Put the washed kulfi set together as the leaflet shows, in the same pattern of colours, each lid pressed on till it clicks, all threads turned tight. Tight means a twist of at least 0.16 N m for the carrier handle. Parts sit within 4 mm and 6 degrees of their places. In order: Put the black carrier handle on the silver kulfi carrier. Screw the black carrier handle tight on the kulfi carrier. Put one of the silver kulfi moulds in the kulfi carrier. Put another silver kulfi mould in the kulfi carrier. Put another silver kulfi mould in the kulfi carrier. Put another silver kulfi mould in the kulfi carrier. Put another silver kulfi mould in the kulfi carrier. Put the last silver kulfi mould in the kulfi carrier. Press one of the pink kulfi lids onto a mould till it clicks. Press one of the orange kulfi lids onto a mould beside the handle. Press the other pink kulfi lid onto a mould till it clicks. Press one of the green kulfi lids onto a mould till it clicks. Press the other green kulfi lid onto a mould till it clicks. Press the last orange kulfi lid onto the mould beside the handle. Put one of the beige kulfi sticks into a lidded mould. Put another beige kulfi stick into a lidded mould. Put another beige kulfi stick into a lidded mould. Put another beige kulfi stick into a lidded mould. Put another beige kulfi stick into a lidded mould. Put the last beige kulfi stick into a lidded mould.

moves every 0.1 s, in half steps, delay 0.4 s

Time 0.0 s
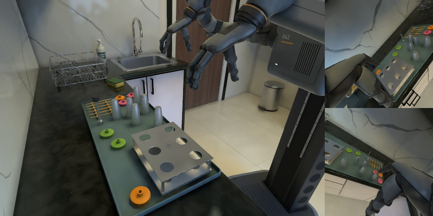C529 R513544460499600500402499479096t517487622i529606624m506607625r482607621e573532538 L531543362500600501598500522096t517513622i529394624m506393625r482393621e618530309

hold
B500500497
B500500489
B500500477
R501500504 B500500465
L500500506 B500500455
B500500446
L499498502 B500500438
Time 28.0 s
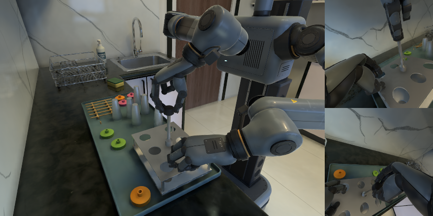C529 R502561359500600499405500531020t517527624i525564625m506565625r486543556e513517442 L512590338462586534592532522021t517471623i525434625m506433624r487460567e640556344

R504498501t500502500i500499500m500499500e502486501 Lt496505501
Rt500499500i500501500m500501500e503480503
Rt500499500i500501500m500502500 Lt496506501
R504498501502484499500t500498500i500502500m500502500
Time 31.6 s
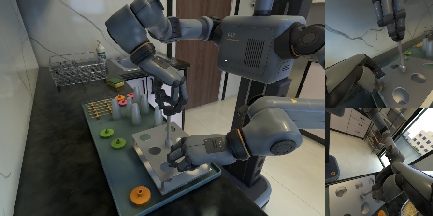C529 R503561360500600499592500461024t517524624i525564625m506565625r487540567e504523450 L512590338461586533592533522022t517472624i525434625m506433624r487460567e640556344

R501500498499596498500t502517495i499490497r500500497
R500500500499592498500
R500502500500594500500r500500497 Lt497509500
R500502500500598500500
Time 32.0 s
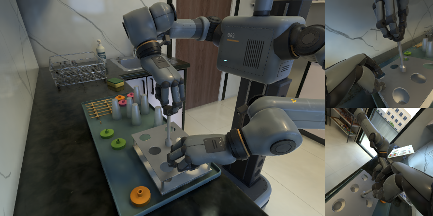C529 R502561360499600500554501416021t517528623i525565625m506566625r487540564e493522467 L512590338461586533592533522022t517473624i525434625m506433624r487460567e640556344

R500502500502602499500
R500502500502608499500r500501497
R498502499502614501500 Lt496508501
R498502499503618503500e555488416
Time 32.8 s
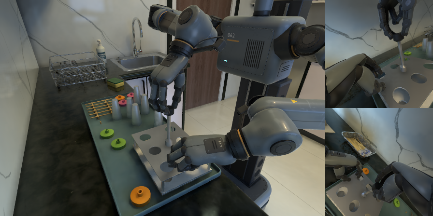C529 R502561360501600500418501442020t517528623i525565625m506565624r487541558e497512462 L512590338461586533592533522023t517473623i525434625m506433624r487460567e640556344

hold
R501500502 Lt496507501
hold
Rt501512497i499494498m500494498
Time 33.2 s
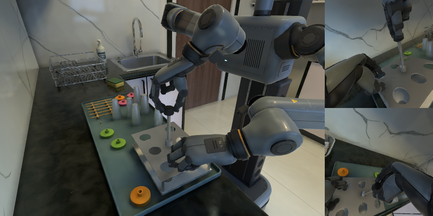C529 R502561359501600500403501522020t517528623i525565625m506565624r487542557e512511444 L512590338461586533592533522023t517473624i525434625m506433624r487460567e640556344

Rt500503500i500498500m500499500e502488501 Lt497506500
R500498500t500499500i500501500m500501500
Rt500499500i500501500m500501500
R500500500500486500500t500498500i500502500m500502500e493484510 Lt497506501
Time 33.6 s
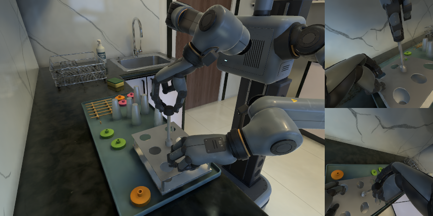C529 R502561359500600500405500530020t517528623i525565625m506565624r486542556e515511442 L512590338462586533592533522023t517473624i525434625m506433624r487460567e640555344

R498500501500448500500t500498500i500502500m500502500
R498500501499412498500t500495500i500505500m500505500r500499503 Lt497505501
R499502502499398498500t500496500m500503500r500499505
R499500502499394498500i500503500r500498506
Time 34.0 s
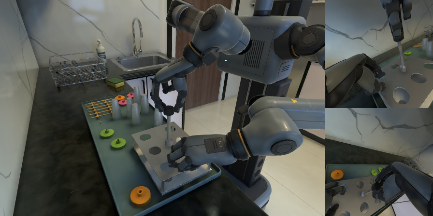C529 R502561359500600500405500530024t517526624i525567625m506567625r486542556e515509442 L512590338462586533592533522023t517473623i525434625m506433624r487460567e640556344

R500500500499394498500r500499506e442508581
R499500498498394499500r500499505
R500500500498394499500r500500504e463516565
R498500501498396499500
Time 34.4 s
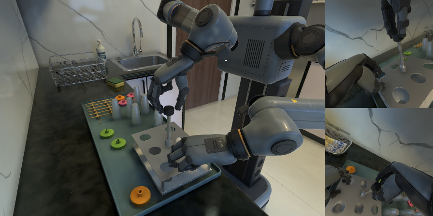C529 R502561360500600501403500476032t517522624i526571625m506571625r487541559e505506454 L512590338461586533592533522022t516473624i525434625m506433624r487460567e641556344

R498500499498402499500
R497500497498408499500
R497500497498410501500 Lt498505500
R497498497500410500500
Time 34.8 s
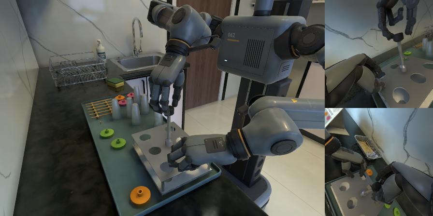C529 R503561360500600501449501414033t517522624i526572625m506571625r487540565e494508470 L512590338461586533592533522022t516473624i525434625m506433624r487460567e641556344

R497500497499406498500
R497500497499400498500
R499502498500406500500
R499502498502420499500 Lt498504501
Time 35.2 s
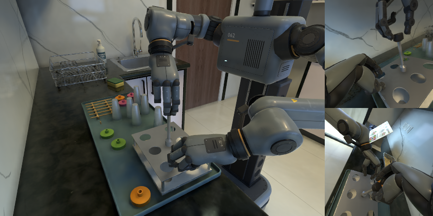C529 R502561360499600501517501401033t517522624i526572625m506571625r487540566e492515472 L512590338462586533592533522022t516473624i525434625m506433624r487460567e641556344

R499502498502428501500
R500502500502448501500 Lt498504501
R500502500502478499500 Lt498504501
hold
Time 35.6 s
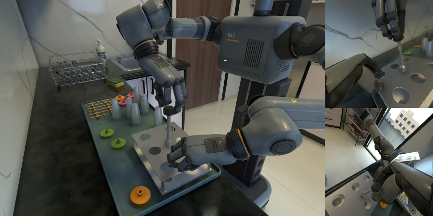C529 R502561360499600500577501437033t517521624i526572625m506571625r487540566e498522459 L512590338462586533592532522023t517473623i525434625m506433624r487460567e641556344

hold
hold
hold
hold
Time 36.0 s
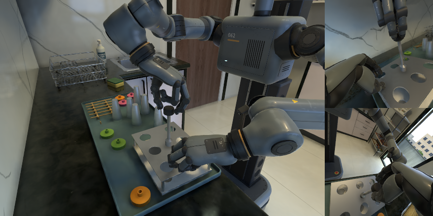C529 R503561360500600500595500469033t517522624i526572625m506571625r487540566e509521445 L512590338462586534592533522022t517472623i525434625m506433624r487460567e641556344

R499502496 Lt498504501
hold
hold
hold
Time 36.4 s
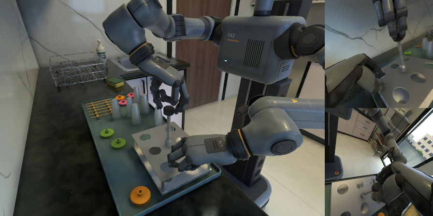C529 R502561360500600500595500469033t517522624i526572625m506571625r487540566e509521445 L512590338462586533592532522022t517472623i525434625m506433624r487460567e641556344

R498502501t500504500i500495500m500496500
R500504500t500506500i499494500m500495500
R500504500i499494500m500495500
Rt500505500i499493500m500495500 Lt498504500
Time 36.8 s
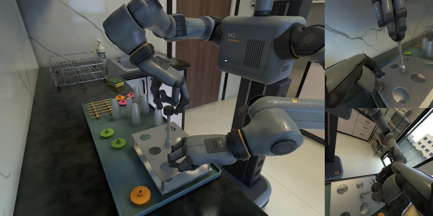C529 R502561360500600500595501469033t517522624i526572625m506571625r487540566e510521445 L512590338462586533592533522022t517472624i525434625m506433624r487460567e641556344

Rt500499500i499494500m500495500
R499502498500504500500t500503499i500497499m500498499
R498502499500528500500t501511497i500495498m500496498r500500498
R496502499500556500500t502519495i500494497m500494497r500500497e435506571
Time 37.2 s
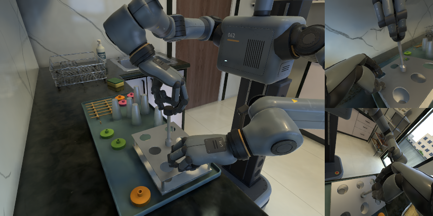C529 R502561360499600500595501469024t517526624i525566625m506567625r487540566e509521445 L512590338462586533592532522022t517472624i525434625m506433624r487460567e641556344

R496500501500572500500t501516496m500495498
R498500501499586498500t501516496i499492498m500494498r500500497
R499500498498598499500t502517495i499490497m500492497r500500497e454478584 Lt498504501
R499500498498598499500
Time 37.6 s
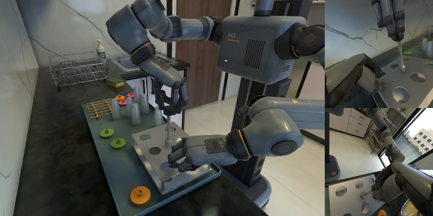C529 R503562360499600501590501456022t517526624i525564625m506565624r487540566e505522449 L512590338462586534592533522021t517472623i525434625m506433624r487460567e641556344

R498500501498592499500r500500497
R498500499500590500500
R499500498500592500500e502476506
R499500498500594500500r500501498
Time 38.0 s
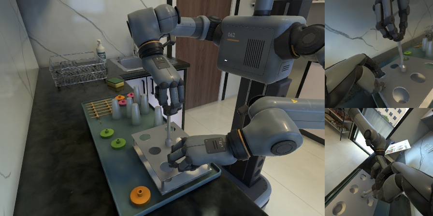C529 R502562360499600501543501410021t516528623i525565625m506565625r487540562e493520467 L512590338462586533592532522022t517472623i525434625m506433624r487460567e641556344

R498500499500600500500
R498500499501604502500
R498500499501606502500m500491496r500501498
R498500499501604502500
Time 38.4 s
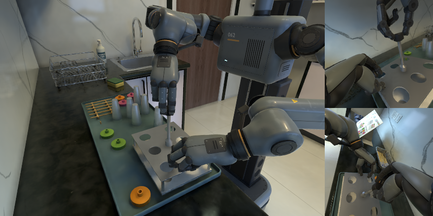C529 R503561360500600501476501403021t516528623i525565625m506565625r487540559e492513473 L512590338462586534592532522022t517472623i525434625m506433624r487460567e641556344

R498500499502604501500e560482420
R498500499502606501500 Lt497504501
R498500499502606501500e578502415
R498500499502582501500e569500434
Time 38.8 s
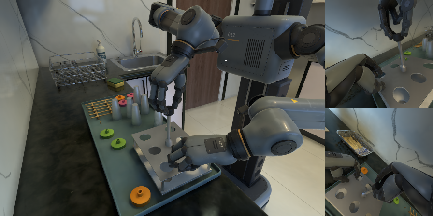C529 R502561360501600499416500446021t517528623i525565625m506565624r487542557e497510464 L512590338462586533592532522022t517472623i525434625m506433624r487460567e640555344

R500500500502538501500
Lt497505500
hold
hold
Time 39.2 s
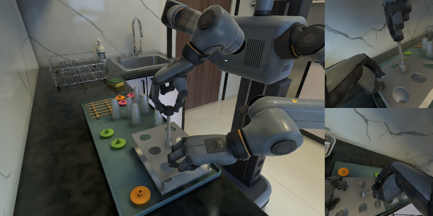C529 R502561359501600499402501520021t517528623i525565625m506565624r487542556e510509446 L512590338462586533592532522021t517472624i525434625m506433624r487460567e640556344

R499498498t501509498i500495499m500496499
Rt499500500i500499500m500499500e506486500
R498498501t500499500i500501500m500501500
R498498501500494500500t500498500i500502500m500502500 Lt497504501
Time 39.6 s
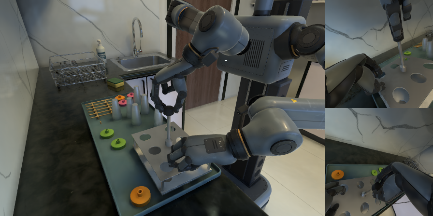C529 R502561359500600500404500529021t517528623i525565625m506565624r487542556e515509443 L512590338462586533592532522022t517473623i525434625m506433624r487460567e640555344

R498498501500458500500i500502500e470478534
R498500501500418500500t500498500i500503500m500503500
R499500502500400500500t500497500i500503500m500503500
R499502502499396498500
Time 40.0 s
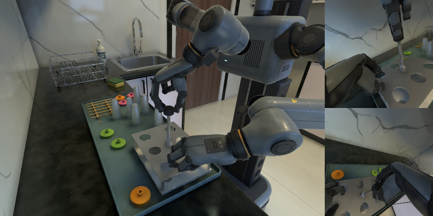C529 R502561359500600500404500529024t516525624i525566625m506566625r487542556e516507443 L512590338462586534592532522022t517472623i525434625m506433624r487460567e640556344

R500502500499394498500i500503500m500502500r500499503
R499502498499394498500r500498506
R499500498498394499500m500501500r500498508e461516565
R498500499498396499500
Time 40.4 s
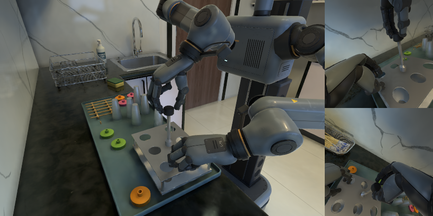C529 R502561360499600501402500479028t516524623i525569625m506569625r487542556e506504453 L512590338462586533592533522021t517472623i525434625m506433624r487460567e641556344

R498500501498402499500r500500504 Lt498505501
R496500499498408499500r500500503
R495500497500410500500
R499500496500410500500e500554473
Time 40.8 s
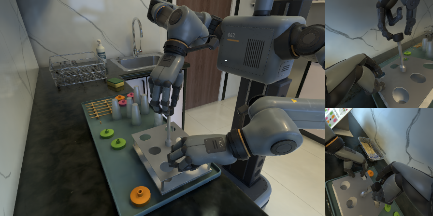C529 R502561360499600501455500411032t516522623i526572625m506571625r487540563e495506469 L512590338462586533592533522022t516472623i525434625m506433624r487460567e641556344

R499500496500406500500
R497502497500400500500
R498502499502404499500
R499502498502416499500
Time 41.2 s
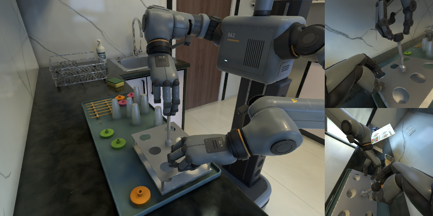C529 R502561360498600501522501403033t516522623i526572625m506571625r487540567e492513473 L512590338462586533592533522022t516472624i525434625m506433624r487460567e641556344

R499500498502426499500
R500502500502444501500 Lt498505500
R500504500502472501500
hold
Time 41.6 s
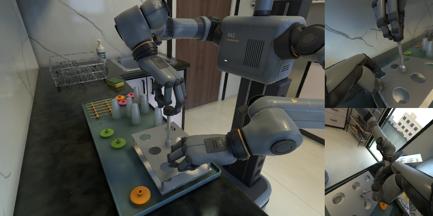C529 R502561360499600500581501441033t516522623i526572625m506571625r487540567e497522460 L512590338462586533592532522022t517472624i525434625m506433624r487460567e641556344

R498500501
R498500501500500500500
hold
hold
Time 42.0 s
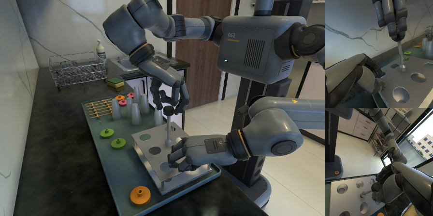C529 R502561360499600500595501470033t516522623i526572625m506571625r487540567e509521445 L512590338462586534592533522021t517472623i525434625m506433624r487460567e640556344

R501502498t500505500i499494500m500495500
R503504497
Ri499494500m500495500
Rt500499500i499494500m500495500 Lt498504501
Ri500498500m500495500
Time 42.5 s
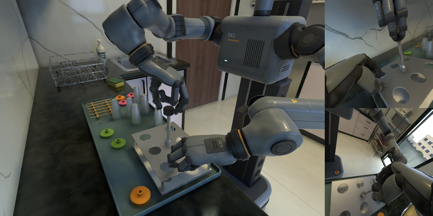C529 R502561360499600500595501470033t516522623i526572625m506571625r487540567e509521445 L512590338462586533592533522022t517472623i525434625m506433624r487460567e640556344

R499502498500506500500t501500500i500498500m500499500
R498502499500530500500t501509499i500496499m500498499r500500499
R496500499500556500500t502516497i499493498m500496498r500500497e436506575
R498500501499572498500t501516496m500495497
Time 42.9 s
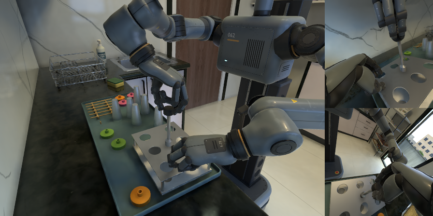C529 R503562360499600500595501470024t516524624i525565625m506565625r487540567e509521445 L512590338462586533592533522022t517472623i525434625m506433624r487460567e640556344

R500500500499586498500t502516496i499491497m500494497r500500497 Lt497505501
R500500500499598498500t502516495i499490497m500493497r500500497e454478586
R500500500498596499500t503517495m500492497r500500497
R500500500498592499500r500500497
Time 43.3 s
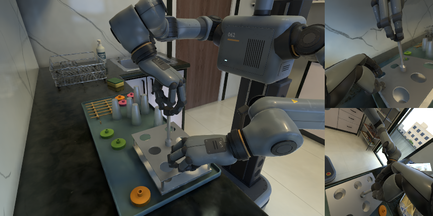C529 R502562360498600500583502444021t516526624i525565625m506564625r487540565e502522453 L512590338462586533592532522022t517472623i525434625m506433624r487460567e641555344

R501500498499592498500i499489497r500500497
R501502498500590500500e502480506
R501502498500592500500r500501498
R501500498500598500500
